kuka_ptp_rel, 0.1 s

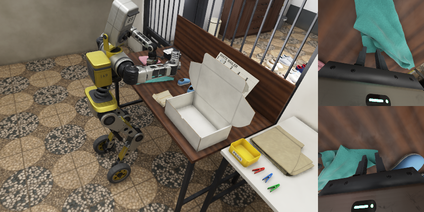R joints 83 0 -94 52 89 -74 -8, 550 44 820, 7 14 -99, 87 -50 -1, 23. L joints 99 41 -116 107 93 -63 3, 425 147 819, 3 -12 -99, -87 -49 3, 26. Torso joints 344. Base. Camera -437 -1236 1824, 44 63 -64, 86 -51 8

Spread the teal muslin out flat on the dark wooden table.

R: PTP_REL {A1 0.14, A2 0.02, A3 -0.40, A4 0.57, A5 -0.45, A6 0.21, A7 2.94}
R: GRIP(28.0)
L: PTP_REL {A1 -0.39, A2 0.48, A3 0.41, A4 -0.09, A5 0.25, A6 0.29, A7 -4.37}
